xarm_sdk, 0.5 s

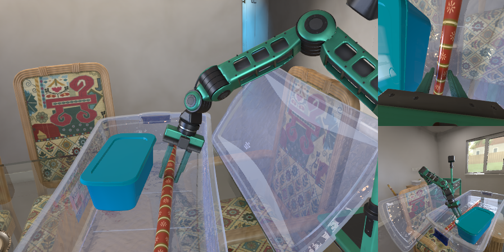R 650 573 41, -4 42 -90, -17 -89 -41, 43. Camera -355 660 655, 91 -15 -40, -19 -98 -6
arm.set_servo_cartesian([650.0, 572.8, 41.3, -155.6, 6.5, -8.1])
arm.set_gripper_position(287)

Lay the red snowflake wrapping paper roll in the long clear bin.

arm.set_servo_cartesian([651.2, 569.6, 68.0, -155.6, 6.5, -8.0])
arm.set_gripper_position(369)
